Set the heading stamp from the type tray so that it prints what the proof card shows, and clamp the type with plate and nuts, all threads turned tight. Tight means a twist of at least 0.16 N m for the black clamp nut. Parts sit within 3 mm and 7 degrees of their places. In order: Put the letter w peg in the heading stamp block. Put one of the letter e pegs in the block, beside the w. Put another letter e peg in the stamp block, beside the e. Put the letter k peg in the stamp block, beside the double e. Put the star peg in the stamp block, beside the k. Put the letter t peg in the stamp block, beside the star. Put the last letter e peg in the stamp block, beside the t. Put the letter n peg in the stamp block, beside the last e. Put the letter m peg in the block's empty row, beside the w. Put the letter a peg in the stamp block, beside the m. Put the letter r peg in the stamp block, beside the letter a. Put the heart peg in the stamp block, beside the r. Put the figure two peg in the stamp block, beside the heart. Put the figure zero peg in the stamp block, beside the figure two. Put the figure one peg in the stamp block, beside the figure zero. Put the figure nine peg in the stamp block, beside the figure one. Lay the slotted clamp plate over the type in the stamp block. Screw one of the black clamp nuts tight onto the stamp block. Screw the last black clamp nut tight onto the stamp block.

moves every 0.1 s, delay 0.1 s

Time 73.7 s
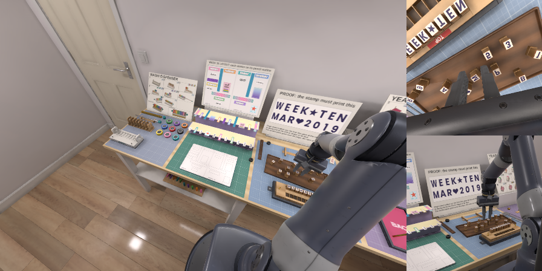C546 R621658336500600500418500557024e579543285

R510508509500479499500
R505511504500489499500
R501509501
R500504499
hold
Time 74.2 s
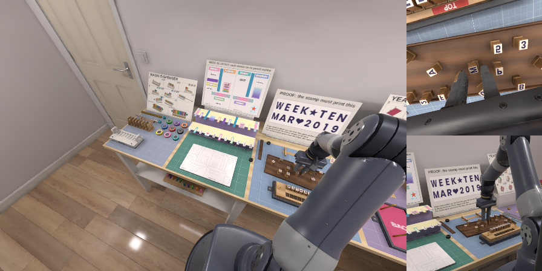C546 R625663339500600500405500532024e583549290

hold
hold
R500502499
R501506498
R501510498
R500512499
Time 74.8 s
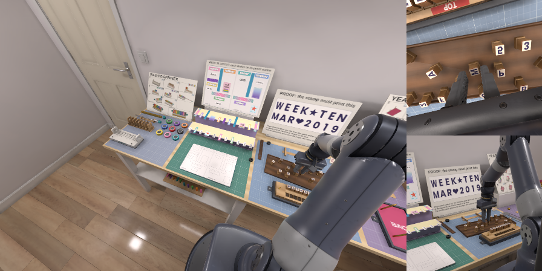C546 R625664339500600500405500533024e584549290

R499511500
R499507500500500500476
R500503499
hold
hold
